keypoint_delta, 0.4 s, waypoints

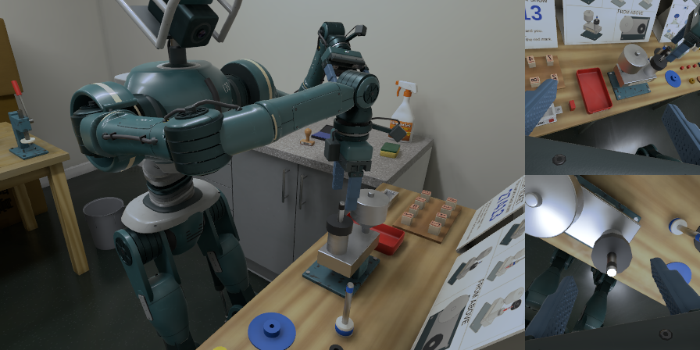R 167 349 642, -1 100 0, 11 0 -99, 77. L 248 209 992, 20 60 -78, -91 -18 -37, 110. Base. Camera 573, 0 43 90, 100 -1 0

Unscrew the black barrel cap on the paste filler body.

R499538501500499495499499505 L500500500 B500500500
